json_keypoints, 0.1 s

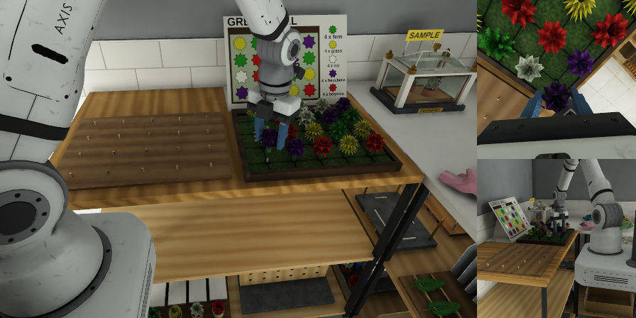R 384 -376 91, 0 0 -100, -68 -74 0, 51. Base. Camera -199 -246 499, 78 -7 -62, -8 -100 2
{"arm": {"points": [383.8, -375.7, 211.3, 408.1, -349.9, 91.3, 360.0, -402.3, 91.3]}, "base": [0.0, 0.0, 0.000]}

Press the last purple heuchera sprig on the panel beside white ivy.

{"arm": {"points": [383.5, -374.9, 192.7, 404.3, -353.4, 72.7, 363.7, -397.7, 72.8]}}
